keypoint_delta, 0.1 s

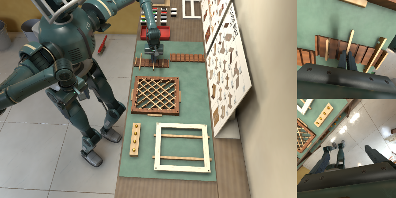R -307 869 649, 0 100 0, -55 0 -84, 110. L 9 1169 1213, -1 100 1, -100 -1 6, 5. Base. Camera 2057, -2 79 62, 100 2 0

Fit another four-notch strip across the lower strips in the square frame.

L501489499504500499494500500 B500500500
